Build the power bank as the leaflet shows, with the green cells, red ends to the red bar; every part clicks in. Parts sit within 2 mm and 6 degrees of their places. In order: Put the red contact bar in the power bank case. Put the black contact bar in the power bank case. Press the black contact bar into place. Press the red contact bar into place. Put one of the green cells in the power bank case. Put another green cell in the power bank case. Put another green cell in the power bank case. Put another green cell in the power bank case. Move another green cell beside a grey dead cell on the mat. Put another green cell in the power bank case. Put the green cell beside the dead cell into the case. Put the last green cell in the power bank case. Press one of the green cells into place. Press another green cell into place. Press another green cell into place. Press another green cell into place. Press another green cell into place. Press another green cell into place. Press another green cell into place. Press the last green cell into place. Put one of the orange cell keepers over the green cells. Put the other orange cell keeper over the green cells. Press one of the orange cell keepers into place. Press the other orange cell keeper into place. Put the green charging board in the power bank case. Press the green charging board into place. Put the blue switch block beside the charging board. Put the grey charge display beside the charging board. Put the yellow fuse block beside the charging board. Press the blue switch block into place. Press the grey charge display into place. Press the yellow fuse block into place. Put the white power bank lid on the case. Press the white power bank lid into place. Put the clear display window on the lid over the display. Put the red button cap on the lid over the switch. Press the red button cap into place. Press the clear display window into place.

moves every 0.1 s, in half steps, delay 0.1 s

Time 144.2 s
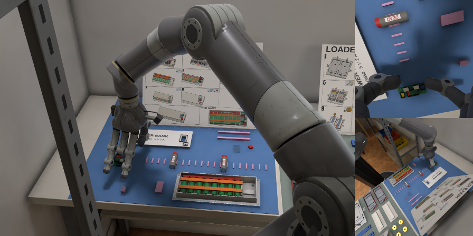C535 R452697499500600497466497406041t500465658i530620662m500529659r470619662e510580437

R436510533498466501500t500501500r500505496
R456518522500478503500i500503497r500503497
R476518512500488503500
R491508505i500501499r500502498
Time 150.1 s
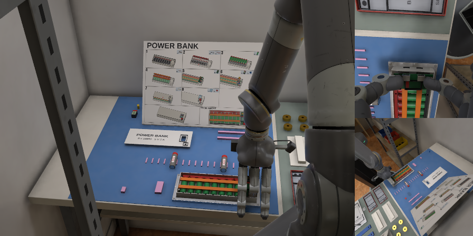C535 R543701458500600500484500401034t500470658i530611668m500527660r470611668e558541422

R501514502502500499500
R501510502
hold
hold
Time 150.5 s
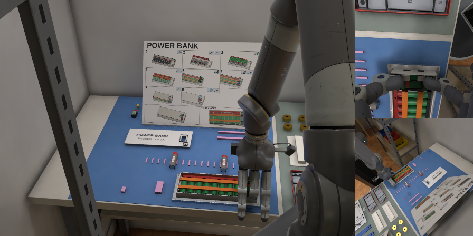C535 R543704458501600501484501401034t500470658i530611668m500527660r470611668e557543424

R500500500501500502500
Rt500501500m500499500
R500498500t500499500m500501500
R500494500t500498500m500502500
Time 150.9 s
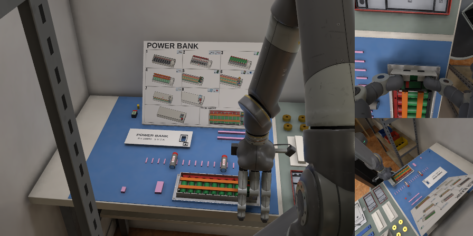C535 R543704458500600501484501401034t500470658i530611668m500527660r470611668e557543424

R500486500t500497500m500503500
R498478504i500506496r500506496
R495474528504500499500i500510493m500502500r500510493
R491478555507500499500i500511492r500511492
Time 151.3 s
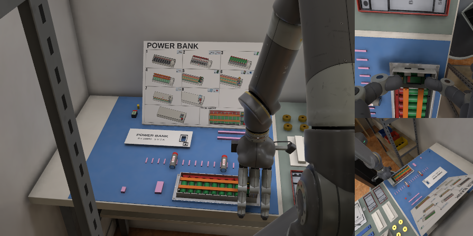C535 R543700460500600502484502401039t500468658i530614666m500530660r470614666e558540421

R490492556507500499500i500508493r500508493
R492506541506500498500
R495506522i500504496r500504496
hold
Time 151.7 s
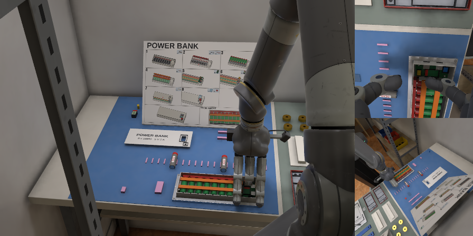C535 R541699470501600507485507401040t500467658i530620661m500530660r470620661e556542423

Rr500503497
hold
Rt500496500m500504500
R500504500t500493507m500512513r500503497
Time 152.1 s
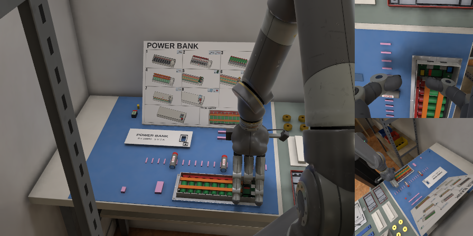C535 R541699471501600507484507401040t500467658i530620661m500531660r470619662e556542423

R500510500t500487515m500510514r500503497
R500510500t500488515m500507512
R500510500m500505506r500506494
R502516499
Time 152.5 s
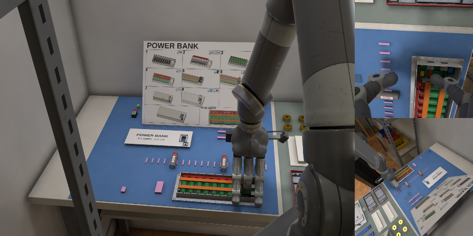C535 R541701471501600507484507401065t500454672i530620661m500542674r470618663e555543425

R502524499t500498502
R500528500t500501500
R501532502m500502502
R501532504t500501499m500503504
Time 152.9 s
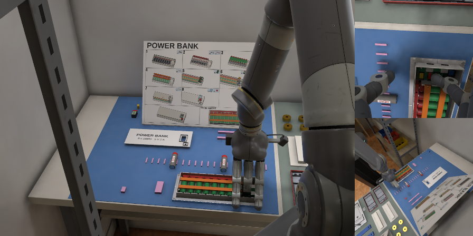C535 R541703470501600505485506401069t500451675i530620661m500543673r470619662e556546427

R501532504m500504506
Rm500504507
Rm500505508
Rm500507508
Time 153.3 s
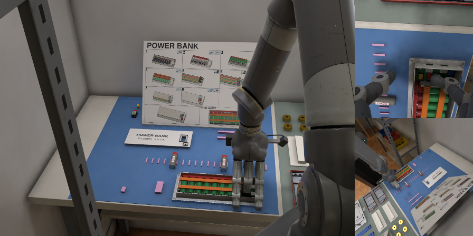C535 R541704470501600503485503401067t500452675i530620661m500542672r470619662e558547428

Rm500507509
R501526504t500504494m500499497
R501498504t500509490m500490488
R501468504t500512484m500490486
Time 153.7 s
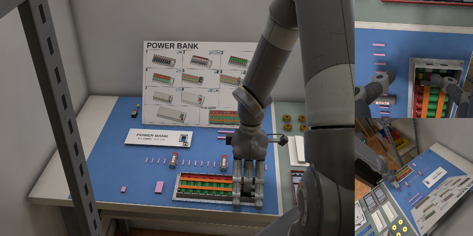C535 R541704470501600503484503401064t500454672i530620661m500542673r470619662e558546427

R500458500t500511488m500490490
R495472497m500492496
R467492501501496502500t500504497m500489499
R436498504498492501500t500502499m500488500e463502503
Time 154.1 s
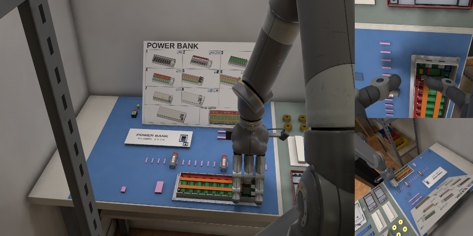C535 R539697470501600507485507401038t500467658i530620661m500529660r470619662e556542423

R409500501499488498500t500503500m500489500e445508507
R391500501499486498500t500505502m500495500e444512508
R386500502497486500500t500511501m500497500e445516510
R386500502497484503500t500501500i500504496m500498499e447518511
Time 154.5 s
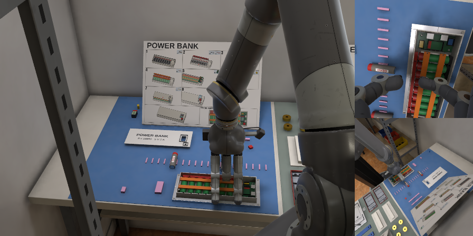C535 R518697471501600505494505400023t500471658i530620661m500517660r470619662e544544424

R383500501498484501500t500501499i500501499m500496498r500503498e447522511
R383500501497486500500t500504500i500504496m500499500r500506495e448526510
R385500500497486500500
R383500501498484501500t500506500i500506495
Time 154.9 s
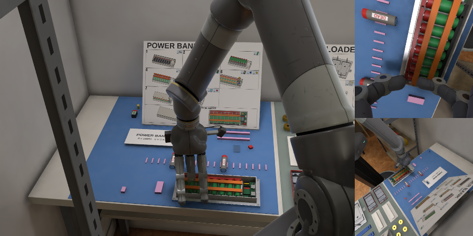C535 R492697471500600503506503400017t500475658i530619662m500515659r470622659e531550426

R383500501498484501500t500501499
R385502500497484500500t500501499i500503497m500497499r500499501
R386502502497486500500t500503500i500503497m500501500r500500499
R385500503498486501500t500502500i500501499m500498499r500499500
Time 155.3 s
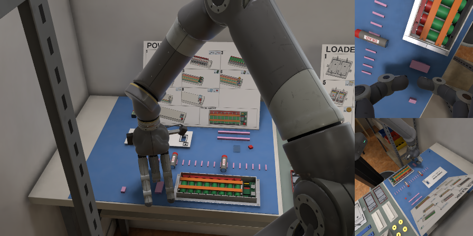C535 R466697471501600500518500402013t500479657i530622660m500515660r470624658e519559429

R385500503498484501500i500500499r500497502
R385500500498484501500t500502500i500505496m500501500r500505496
R385500500497486500500m500502501r500505496
R389500502497486500500i500503497r500505496
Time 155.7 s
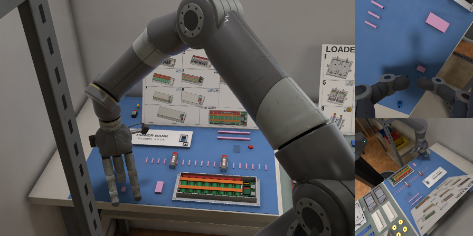C535 R440697471501600498529498404011t500481658i530620661m500515659r470619662e505572429

R399502501500486500500i500504496r500505496
R413504503501488502500i500504496r500503497
R439506502501492502500i500503497
R464510501i500503497
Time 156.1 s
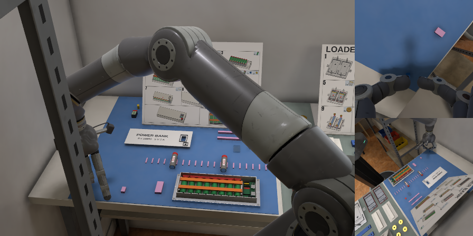C535 R419698471502600497539496408011t500482658i530621661m500516660r470623659e493587427

R484506500500498503500i500503497r500503497
R497502503i500503497
Ri500503497r500504496
hold
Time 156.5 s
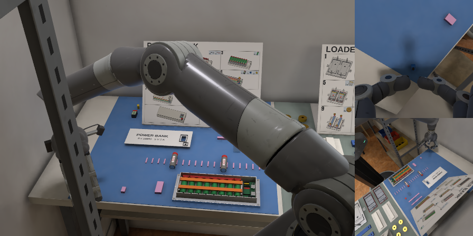C535 R416699471501600497540497408011t500482658i530619662m500516660r470622659e492589427

R500502500i500503497
R503512500500498500500i500503497
R507524502500494500500i500504497
R508530504500494500500i500505496
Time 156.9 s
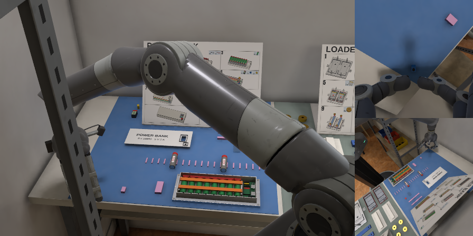C535 R417701471501600497541497409011t500482658i530616665m500516660r470622659e492590428

R505528503500496500500
R503520503i500505496
R501514502i500505495
R502508499i500504496
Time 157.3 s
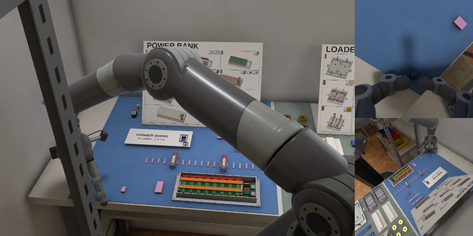C535 R418706472501600497544497410011t500482658i530621660m500516660r470622659e492593428

hold
hold
R500500500
Rt500504500m500496500r500503497
Rt500505500m500495500
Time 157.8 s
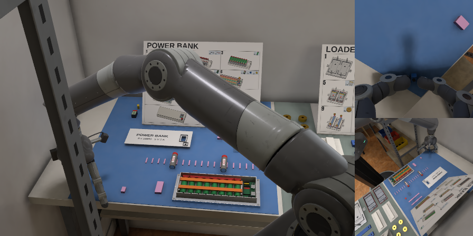C535 R418707472501600497543497410010t500482658i530625657m500516660r470622660e492593428

Rm500495500
Rt500504500m500495500r500503497
Rt500501500m500498500
Rt500500499i500498502m500497498r500502498
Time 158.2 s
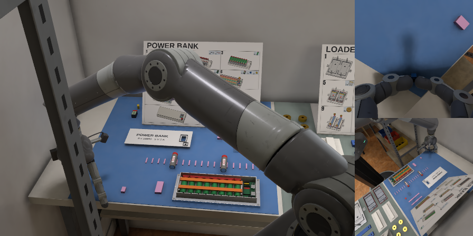C535 R418707472501600497543497410003t500486658i530625657m500512661r470621660e492593428

Ri500494505r500499500
Rt500502499i500493506m500495498r500499501
Ri500492506m500496498r500499501
Ri500493506
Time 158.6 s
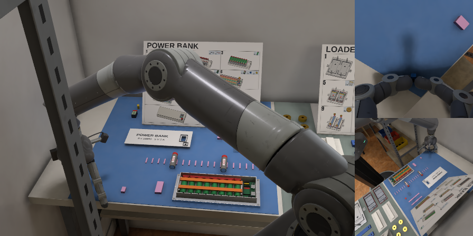C535 R418707472501600497543497410003t500485658i530618662m500511661r470617663e492593428

Ri500493505r500499500
R500498500
R500490500
R503476500i500499501r500495503
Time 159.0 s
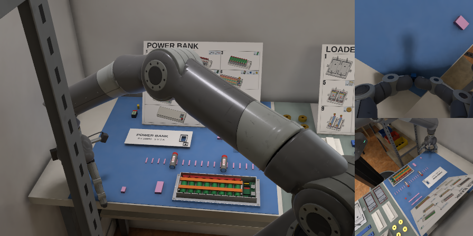C535 R418706472501600497543497410003t500485658i530611667m500511660r470616664e492592428

R520460496499502498500
R542452494499506498500
R576466488496510498500
R605484485495514497500
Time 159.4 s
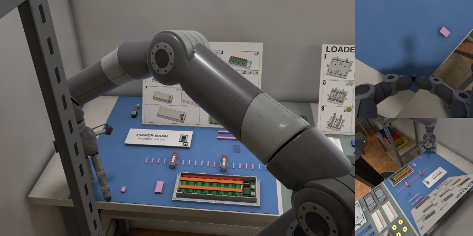C535 R427698470502600496539495408003t500485658i530611668m500511660r470611667e499580429

R616496483493516498500
R617498480493516498500
R617500480493516498500
R617500480493518498500
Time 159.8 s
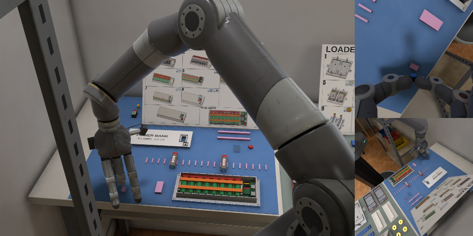C535 R453697466502600492528491404003t500485658i530611668m500511660r470611667e515565431

R618500482493518498500
R618500482493516498500e559456495
R617500480493516498500e557460494
R615500481493516498500e563466494
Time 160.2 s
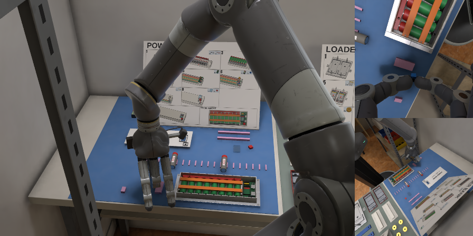C535 R479698462501599487515487402003t500485658i530611668m500511660r470611667e529554430

R616500483493516498500e566472494
R618500482493516498500
R617500480493516498500
R618500482493518498500
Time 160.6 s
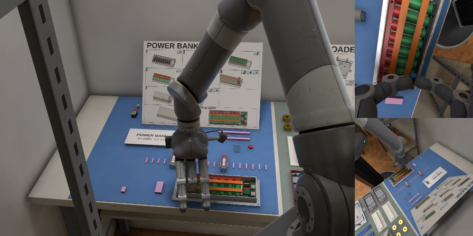C535 R506698458500598483502483402003t500485658i530611668m500511660r470611667e545548429

R616500483494518500500
R615500481494516500500
R604500480494514500500e574492492
R588502483494512500500e569498494
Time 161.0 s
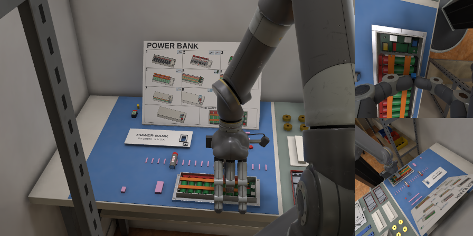C535 R531698453497598479490479403003t500485658i530611668m500511660r470611667e561545426

R563506491494508500500
R537508495497506500500
R516506497e517504501
hold
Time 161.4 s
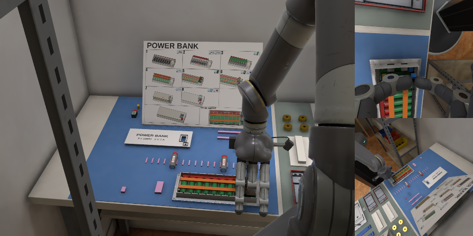C535 R540699452496597477485477404003t500485658i530611668m500511660r470611667e568546426

hold
hold
R500508500503500497500
R500518500505500496500
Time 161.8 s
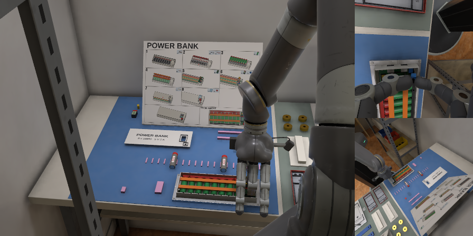C535 R541700452497597478485478404003t500485658i530611668m500511660r470611667e568546426

R497518500505498496500
R498514501
R501510502502500499500
R501508502
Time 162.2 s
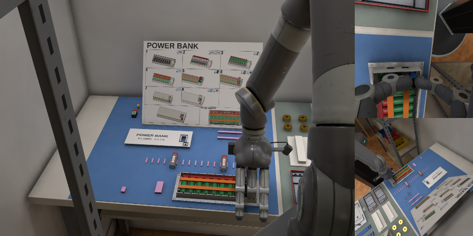C535 R540703452498598480485480403003t500485658i530611668m500511660r470611667e566547428

hold
hold
hold
R500500500501500502500m500498499r500499501
Rt500501500m500499500r500500501
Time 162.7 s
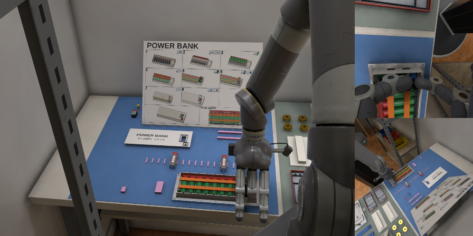C535 R540704452498598480485480403003t500485658i530611668m500511660r470611667e566548428

Rt500499500m500501500r500501500
R499496498t500497500m500502500r500500499
R499486498t500496500m500504500
R497476497500504500500t500490500i500506496m500510500r500505496
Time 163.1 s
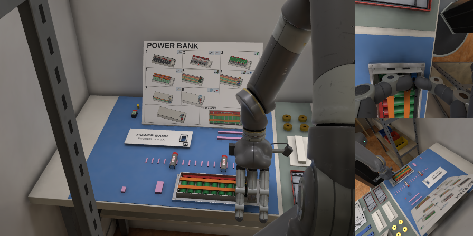C535 R540703452498598481485481403005t500484658i530611668m500512661r470611667e566547427

R474472485500520500500t500488500i500509493m500513500r500509494
R444474471503538500500i500510492r500511492
R417482457505556503500r500508494
R400490446507568505500t500498499r500505496
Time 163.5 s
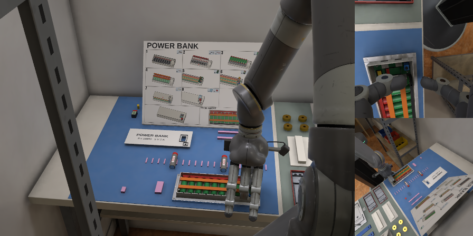C535 R529697446492598484459483411029t500473658i530618663m500525661r470621660e561541421

R398494445505572503500i500505496r500503497
R400494446505570503500i500505496m500500499
R410496453505562503500i500505496r500501499
R424496459506552500500i500503497
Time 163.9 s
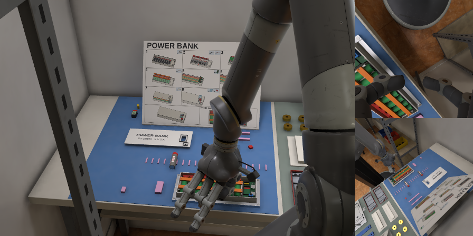C535 R509696436485599494423485438030t500472657i530622659m500526660r470624657e545536414

R432496463506548500500
R438496466504542502500
R446498470503536500500e445494465
R450498474503534500500e445496463
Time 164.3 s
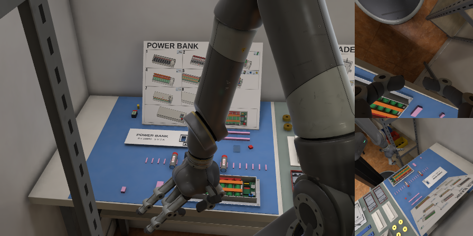C535 R493695428485599504405487472030t500472657i530624657m500525660r470625657e530534405

R451496476503532500500e444498456
R457496476504528499500e449498454
R467498483503522500500e458500460
R482500491500512500500e477502475
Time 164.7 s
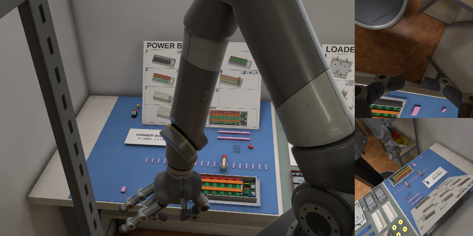C535 R485695423487599509401488491030t500472657i530625657m500526660r470625657e518533395

Re494500492
hold
hold
hold
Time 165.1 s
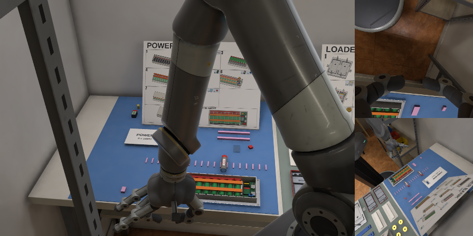C535 R483695423487599509401488495030t500472657i530625657m500526660r470625657e518533394

hold
B501500495
B504500483
B508500467
